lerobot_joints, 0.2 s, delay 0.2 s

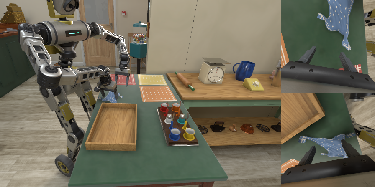R joints 62 24 -93 103 67 -66 -19, 341 20 42, -5 30 -95, -98 -18 0, 84. L joints 19 70 -52 126 65 -62 -32, 297 224 44, 6 -30 -95, -99 -17 -1, 79. Torso joints 428. Base. Camera 909 -700 543, -38 80 -46, 89 45 4
{"right_j1.pos": 61.5, "right_j2.pos": 23.5, "right_j3.pos": -92.8, "right_j4.pos": 103.3, "right_j5.pos": 66.8, "right_j6.pos": -65.8, "right_j7.pos": -19.5, "right_grip.pos": 76, "left_j1.pos": 19.3, "left_j2.pos": 69.8, "left_j3.pos": -52.0, "left_j4.pos": 125.7, "left_j5.pos": 64.6, "left_j6.pos": -62.3, "left_j7.pos": -31.6, "left_grip.pos": 72, "t1.pos": 427.9, "forward.pos": 0.0, "left.pos": 0.0, "turn_left.pos": 0.0}

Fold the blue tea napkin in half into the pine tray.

{"right_j1.pos": 61.3, "right_j2.pos": 21.3, "right_j3.pos": -92.8, "right_j4.pos": 103.4, "right_j5.pos": 63.5, "right_j6.pos": -69.0, "right_j7.pos": -9.7, "right_grip.pos": 67, "left_j1.pos": 24.4, "left_j2.pos": 59.9, "left_j3.pos": -56.0, "left_j4.pos": 126.4, "left_j5.pos": 60.0, "left_j6.pos": -73.5, "left_j7.pos": -35.3, "left_grip.pos": 57, "t1.pos": 427.9, "forward.pos": 0.0, "left.pos": 0.0, "turn_left.pos": 0.0}
